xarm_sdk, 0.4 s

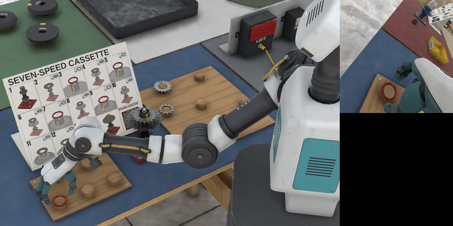R 634 -93 47, 2 1 -100, 82 58 2, 56, tips 15 11 124, 23 82 125, 6 82 125, -10 40 66, -21 39 60. Base. Camera 226 955 1296, 7 -76 -65, -99 -12 3
arm.set_servo_cartesian([634.4, -93.1, 47.4, 179.0, 0.2, 125.2])
arm.set_gripper_position(495)
arm.move_thumb(14.9, 11.3, 124.0)
arm.move_index(23.3, 82.2, 125.4)
arm.move_middle(6.1, 82.2, 125.2)
arm.move_ring(-9.6, 40.2, 65.8)
arm.move_little(-21.2, 39.3, 59.7)
base.move(0.0, 0.0, 0.0)

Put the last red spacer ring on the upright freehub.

arm.set_servo_cartesian([634.4, -94.1, 35.5, 179.0, 0.2, 125.1])
arm.set_gripper_position(493)
arm.move_thumb(14.9, 11.1, 124.0)
arm.move_index(23.3, 82.0, 125.4)
arm.move_middle(6.1, 82.1, 125.1)
arm.move_little(-20.7, 39.4, 59.1)
